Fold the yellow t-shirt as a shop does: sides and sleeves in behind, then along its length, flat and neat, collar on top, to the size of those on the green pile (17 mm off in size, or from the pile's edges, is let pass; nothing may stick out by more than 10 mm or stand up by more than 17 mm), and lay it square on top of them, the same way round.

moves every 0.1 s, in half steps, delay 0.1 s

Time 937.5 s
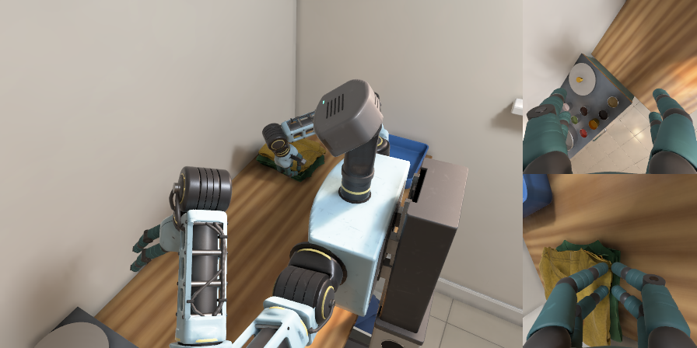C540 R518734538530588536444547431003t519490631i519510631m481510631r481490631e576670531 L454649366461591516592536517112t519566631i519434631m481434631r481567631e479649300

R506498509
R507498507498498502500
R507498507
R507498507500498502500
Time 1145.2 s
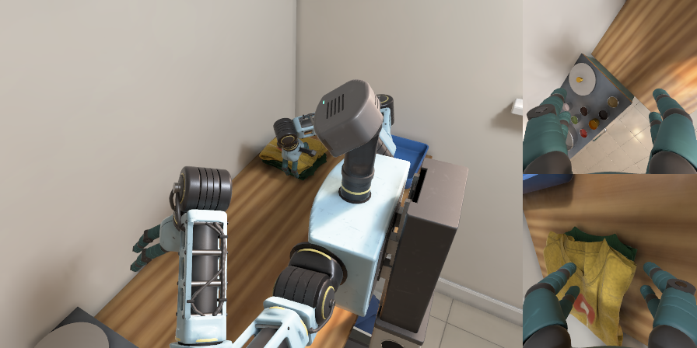C540 R522732546522588541459547422089t519447631i519553632m481553631r481447631e586671529 L454649366461591516592537517112t519566631i519434631m481434631r481567631e479649300

R499500508502492500500
R501500506500492500500
R501498506500492500500
R501498506500492500500
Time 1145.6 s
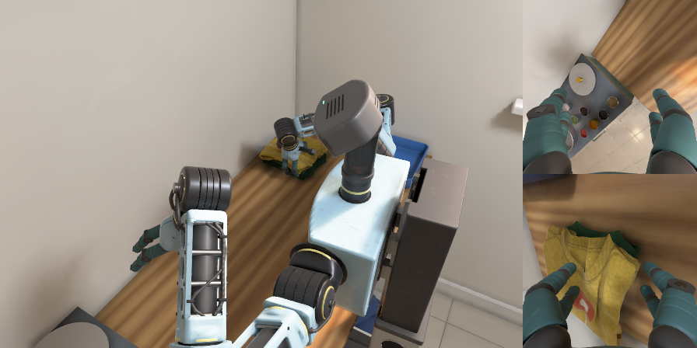C540 R522732547520588542463547420089t519447631i519553632m481553631r481447631e586671529 L454649366461591516592536517112t519566631i519434631m481434631r481567631e479649300

R503498507
R505498505502496500500
R507496505
R507492505
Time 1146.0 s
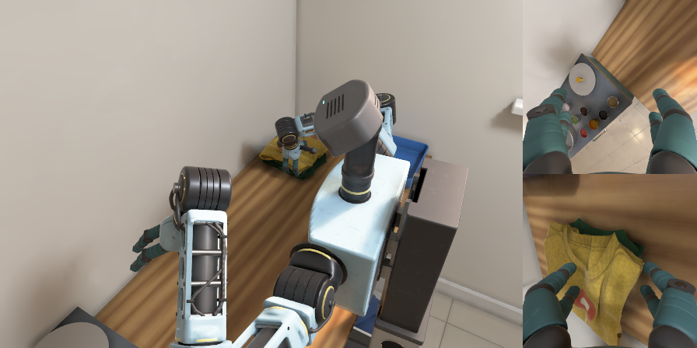C540 R522732548519588543465547419089t519447631i519553632m481553631r481447631e587670529 L454649366461591516592536517112t519566631i519434631m481434631r481567631e479649300

R507490507
R507490507
R507492505
R505492505
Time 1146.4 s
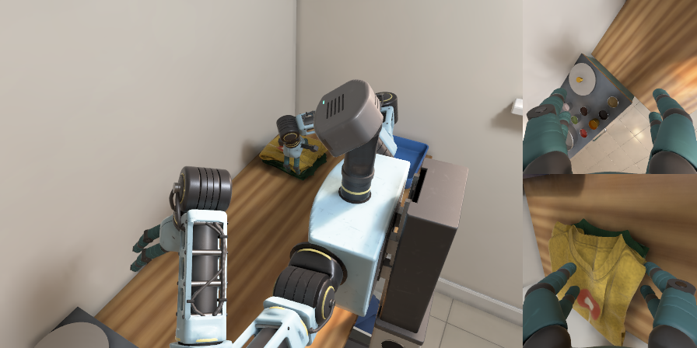C540 R523730550519588544466548419089t519447631i519553632m481553631r481447631e588669528 L454649366461591516592537517112t519566631i519434631m481434631r481567631e479649300

R505490505
R505490505
R507492505
R508494503
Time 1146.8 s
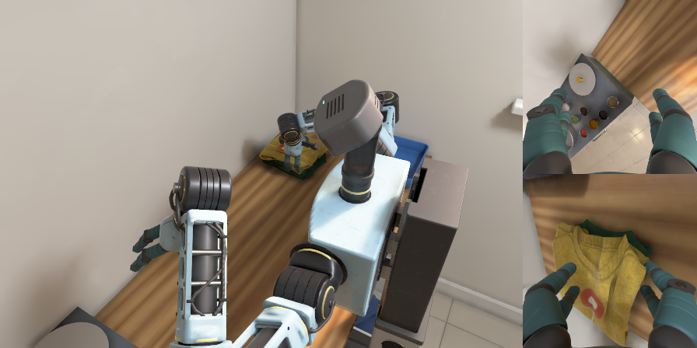C540 R524729551519588544466548419090t519447631i519553632m481553631r481447631e589668528 L454649366461591516592537517112t519566631i519434631m481434631r481567631e479649300

R507494505
R505494505
R507496505
R507496505
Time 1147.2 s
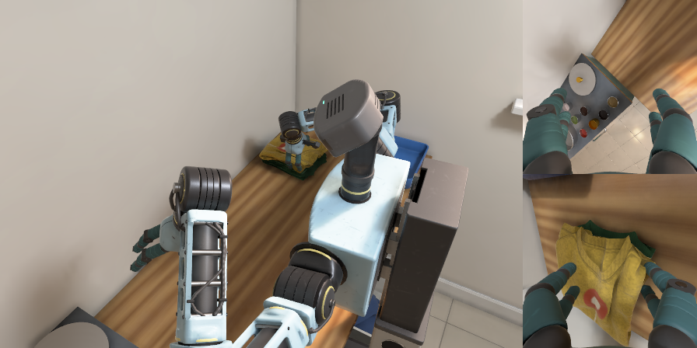C540 R525728552519588544466547419090t519447631i519553632m481553631r481447631e590667528 L454649366461591516592537517112t519566631i519434631m481434631r481567631e479649300

R507498505
R507498505
R507498505
R507498505i500499500
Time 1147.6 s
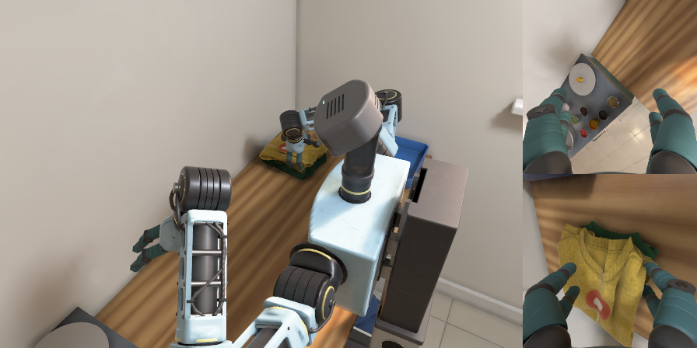C540 R526728553519588544466547419090t519447631i519554632m481553631r481447631e591666527 L454649366461591516592536517112t519566631i519434631m481434631r481567631e479649300

R507500505i500499499
R506500503
hold
hold
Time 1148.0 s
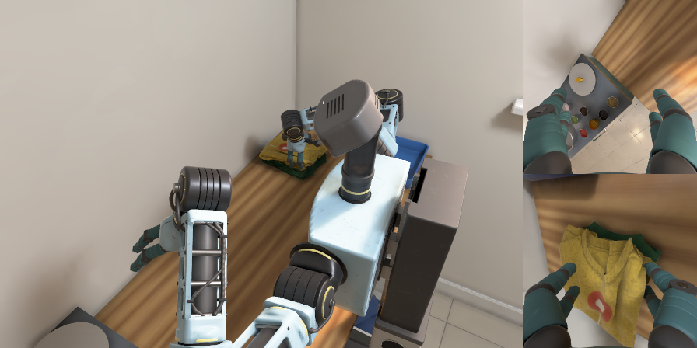C540 R526728554519588544466547419089t519447631i519553631m481553631r481447631e591666527 L454649366461591516592537517112t519566631i519434631m481434631r481567631e479649300

hold
R504498501
R504498503
R506498503
R506500503498500500500
R506500503
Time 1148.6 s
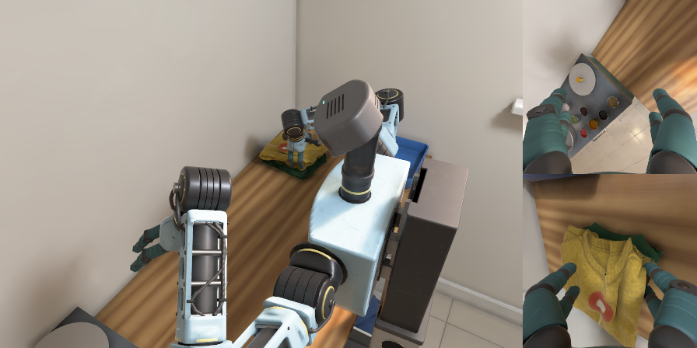C540 R527728554519588544466548419089t519447631i519553631m481553631r481447631e592665527 L454649366461591516592537517112t519566631i519434631m481434631r481567631e479649300

R506500503
hold
hold
hold
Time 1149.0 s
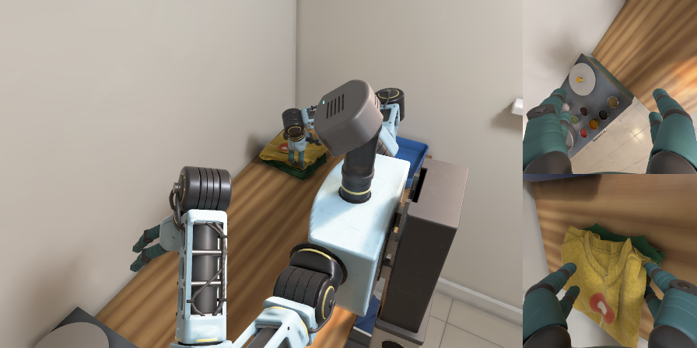C540 R527728555519588543466547419089t519447631i519553631m481553631r481447631e592665527 L454649366461591516592537517112t519566631i519434631m481434631r481567631e479649300

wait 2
R500498498
R499498496
R497496493
R497496491
R496496491
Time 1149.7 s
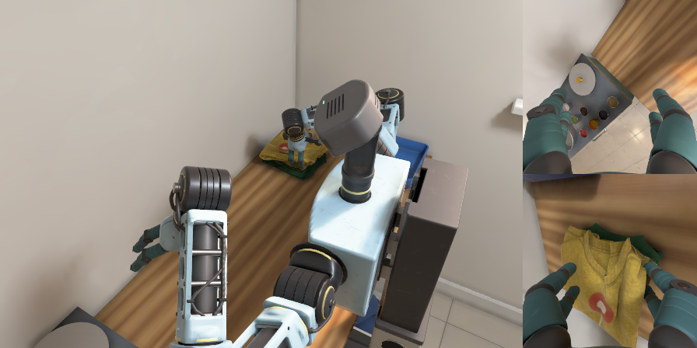C540 R527727554519588543466547419089t519447631i519553631m481553631r481447631e592665527 L454649366461591516592537517112t519566631i519434631m481434631r481567631e479649300

R496498491
R496498491502500502500
R496496491
R496496491
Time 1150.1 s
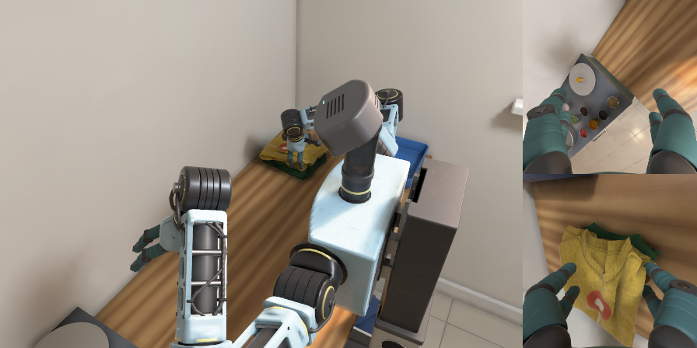C540 R526727553518588543466547419089t519447631i519553631m481553631r481447631e591666527 L454649366461591516592537517112t519566631i519434631m481434631r481567631e479649300

R494496491
R492498490
R492498490
R490496488
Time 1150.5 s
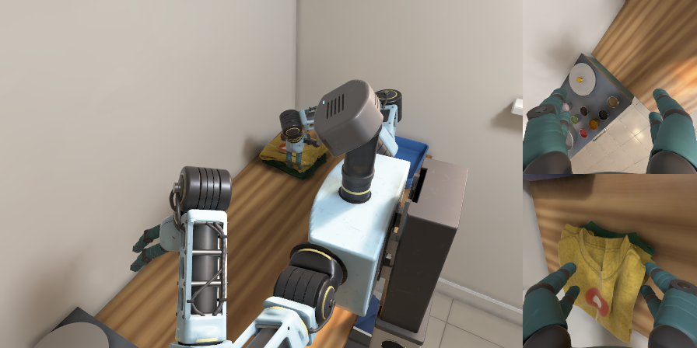C540 R525727551518588543465547419089t519447631i519553631m481553631r481447631e591666527 L454649366461591516592537517112t519566631i519434631m481434631r481567631e479649300

R488496488
R486496489
R483498491
R483498493
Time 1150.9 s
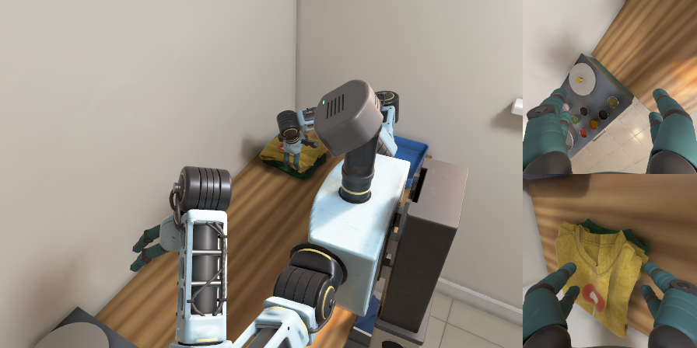C540 R522726550518588543465547419089t519447631i519553631m481553631r481447631e589668528 L454649366461591516592537517112t519566631i519434631m481434631r481567631e479649300

R481498494
R482498499500502500500
R481498503500506502500
R479500506500508502500
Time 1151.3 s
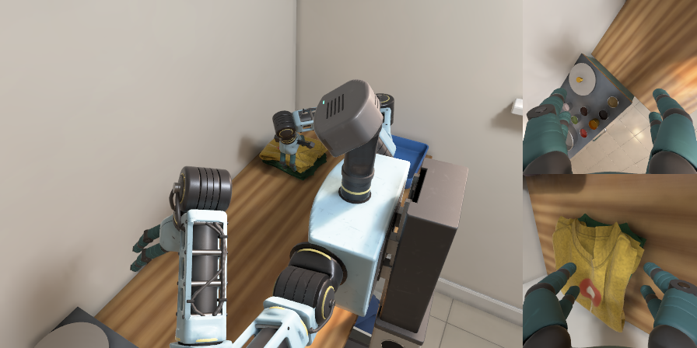C540 R519726549518588543465547419089t519447631i519553631m481553631r481447631e585670529 L454649366461591516592537517112t519566631i519434631m481434631r481567631e479649300

R474500509500510502500e472516507
R471502513502510502500e468516506
R469502515502510502500e466516506
R467502514502510502500e462516505
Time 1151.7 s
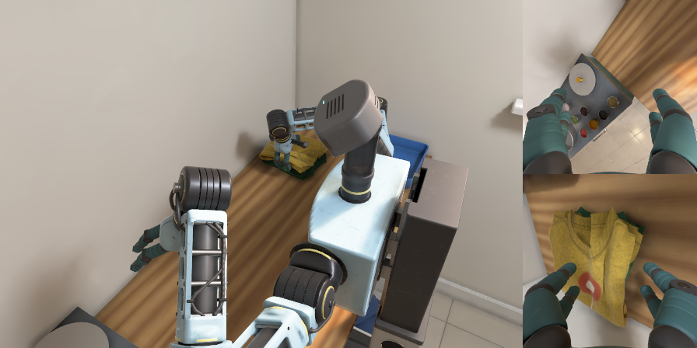C540 R514726551520589542460546421089t519447631i519553631m481553631r481447631e581673530 L454649366461591516592537517112t519566631i519434631m481434631r481567631e479649300

R467502514500510502500
R467500516500510502500
R469502515502508502500
R471502515501508504500
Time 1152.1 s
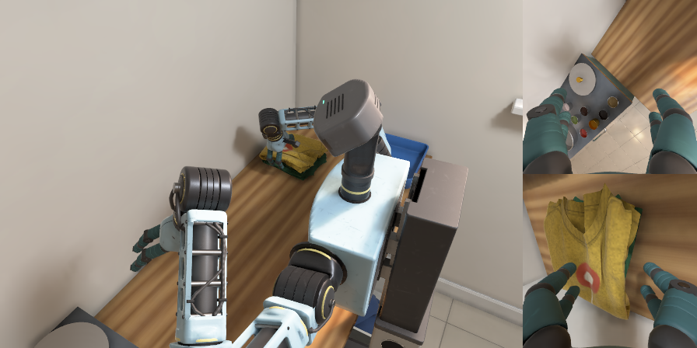C540 R509727554522589541454546424089t519447631i519553631m481553631r481447631e574676531 L454649366461591516592537517112t519566631i519434631m481434631r481567631e479649300

R473502513501508504500
R477502514502508502500
R479502513502508502500
R480502511
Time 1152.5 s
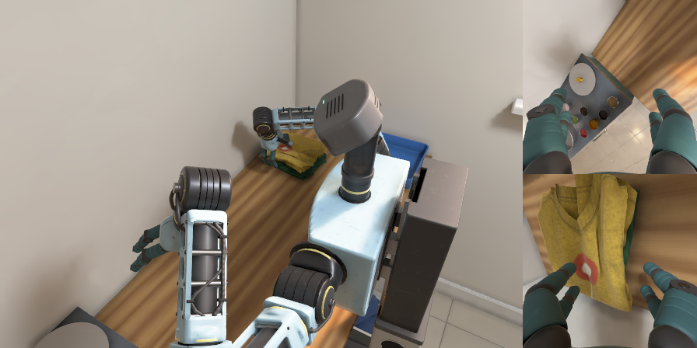C540 R504728556522589540450546426089t519447631i519553631m481553631r481447631e569678531 L454649366461591516592537517112t519566631i519434631m481434631r481567631e479649300

R482502511502504502500
R484502511502504502500
R484502511502506502500
R484502509
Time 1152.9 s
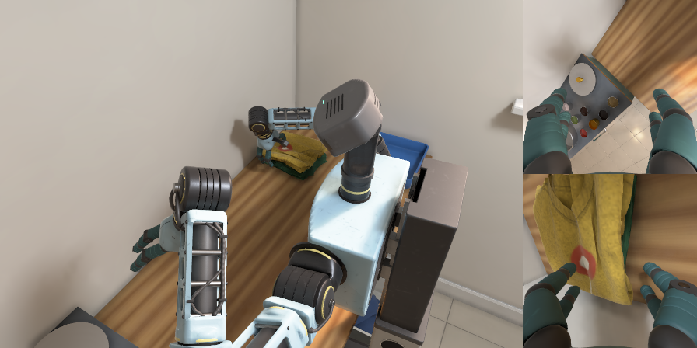C540 R501728558523589540447545428089t519447631i519553631m481553631r481447631e565680531 L454649366461591516592537517112t519566631i519434631m481434631r481567631e479649300

R486502508500504500500
R488502508502504500500
R490502508
hold
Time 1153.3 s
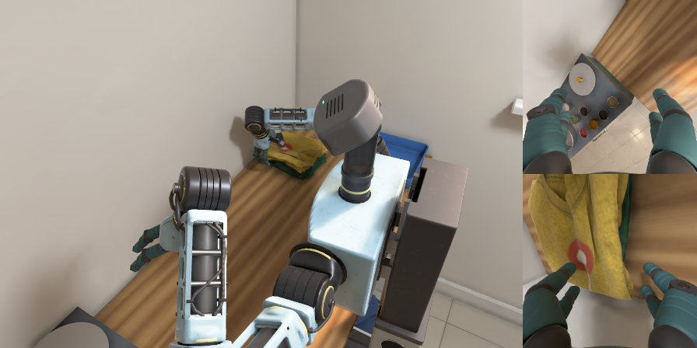C540 R498729560523589539445546430089t519447631i519553631m481553631r481447631e562681530 L454649366461591516592537517112t519566631i519434631m481434631r481567631e479649300

R498500502500502502500
hold
hold
hold
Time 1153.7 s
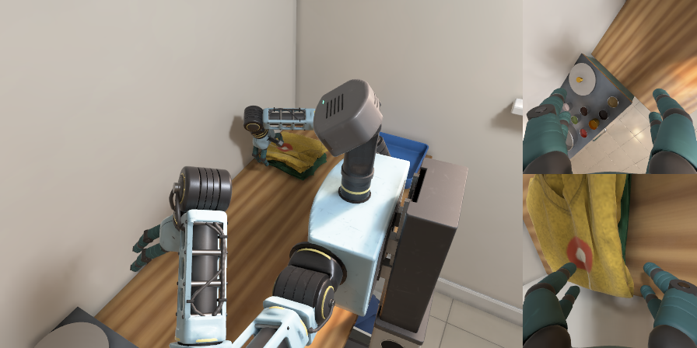C540 R497729561523589539444545430089t519447631i519553631m481553631r481447631e561681530 L454649366461591516592537517112t519566631i519434631m481434631r481567631e479649300

R502500500
R504500503500502500500
R503500505500504500500
R505500505500506500500
R505498505500508500500
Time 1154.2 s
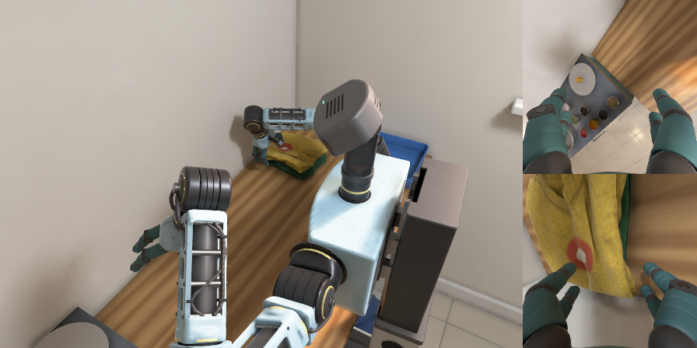C540 R498729561524589539443545431089t519447631i519553631m481553631r481447631e560681530 L454649366461591516592537517112t519566631i519434631m481434631r481567631e479649300

R505498505
R505498505500506500500
R505500507500506500500
R505498507
